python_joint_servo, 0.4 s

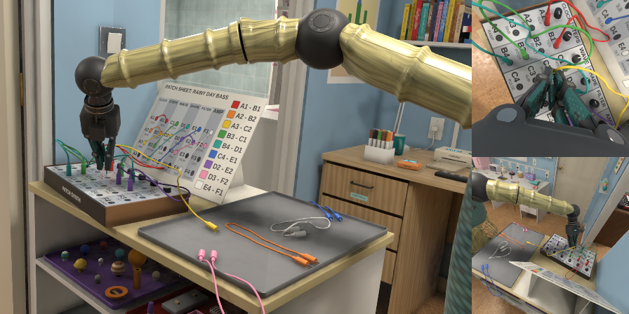R joints 111 -11 41 46 -64 -70 89, 1009 108 921, 34 -29 -89, -65 -76 0, 6. Torso joints 535. Base. Camera -20 678 1217, 69 -68 -23, -69 -72 8
arm.servo_j([1.942, -0.189, 0.720, 0.810, -1.123, -1.221, 1.548])
arm.gripper.move(0.006)
torso.move(0.535)
base.move(0.000, 0.000, 0.000)

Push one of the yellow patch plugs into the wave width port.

arm.servo_j([1.940, -0.182, 0.725, 0.816, -1.111, -1.223, 1.542])
arm.gripper.move(0.000)
base.move(0.000, 0.000, -0.001)
